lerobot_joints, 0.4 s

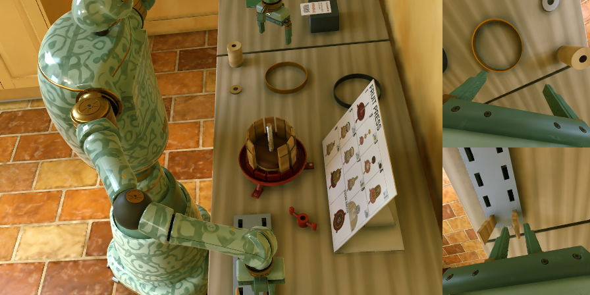R joints 94 67 -107 63 -107 87 -123, 477 -570 133, 0 0 -100, 100 5 0, 28. L joints 107 60 -121 85 -106 83 -129, 495 420 152, 0 0 -100, -79 62 0, 110. Torso joints 372. Base. Camera 602 -1290 1489, -15 66 -74, 99 7 -13
{"right_j1.pos": 93.9, "right_j2.pos": 66.8, "right_j3.pos": -106.9, "right_j4.pos": 63.0, "right_j5.pos": -107.4, "right_j6.pos": 87.3, "right_j7.pos": -123.2, "right_grip.pos": 26, "left_j1.pos": 107.4, "left_j2.pos": 59.8, "left_j3.pos": -120.9, "left_j4.pos": 85.4, "left_j5.pos": -105.8, "left_j6.pos": 82.9, "left_j7.pos": -129.5, "left_grip.pos": 100, "t1.pos": 371.9, "forward.pos": 0.0, "left.pos": 0.0, "turn_left.pos": 0.0}

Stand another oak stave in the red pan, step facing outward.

{"right_j1.pos": 90.0, "right_j2.pos": 65.3, "right_j3.pos": -106.2, "right_j4.pos": 60.6, "right_j5.pos": -105.3, "right_j6.pos": 83.6, "right_j7.pos": -122.7, "right_grip.pos": 26, "left_j1.pos": 107.4, "left_j2.pos": 59.8, "left_j3.pos": -120.9, "left_j4.pos": 85.4, "left_j5.pos": -105.8, "left_j6.pos": 82.9, "left_j7.pos": -129.5, "left_grip.pos": 100, "t1.pos": 371.9, "forward.pos": 0.0, "left.pos": 0.0, "turn_left.pos": 0.0}
